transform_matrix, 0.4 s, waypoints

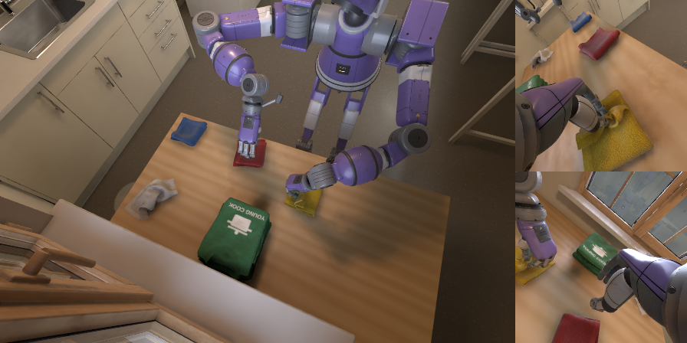R 489 -193 1002, 9 1 -100, 99 11 9, 40, tips 15 19 124, 21 74 125, 4 74 125, -12 75 121. L 523 4 854, 0 20 -98, 1 98 20, 3, tips 17 -37 124, 21 -54 126, 6 -55 125, -13 -57 123. Base. Camera 908 73 1816, -37 -24 -90, -39 92 -8
right matrix: -0.114 0.990 0.088 0.489 0.994 0.113 0.009 -0.193 -0.001 0.088 -0.996 1.002; gripper: 0.040; thumb: 0.015 0.019 0.124; index: 0.021 0.074 0.125; middle: 0.004 0.074 0.125; ring: -0.012 0.075 0.121
left matrix: -1.000 0.010 0.004 0.523 0.011 0.979 0.204 0.004 -0.002 0.204 -0.979 0.854; gripper: 0.003; thumb: 0.017 -0.037 0.124; index: 0.021 -0.054 0.126; middle: 0.006 -0.055 0.125; ring: -0.013 -0.057 0.123
base: 0.000 0.000 0.000

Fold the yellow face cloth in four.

right matrix: -0.114 0.990 0.088 0.489 0.994 0.113 0.009 -0.194 -0.001 0.088 -0.996 1.002; thumb: 0.015 0.020 0.124
left matrix: -1.000 0.010 0.004 0.523 0.011 0.979 0.204 0.004 -0.002 0.204 -0.979 0.853; gripper: 0.063; thumb: 0.015 -0.008 0.124; index: 0.021 -0.086 0.125; middle: 0.004 -0.085 0.125; ring: -0.013 -0.085 0.122
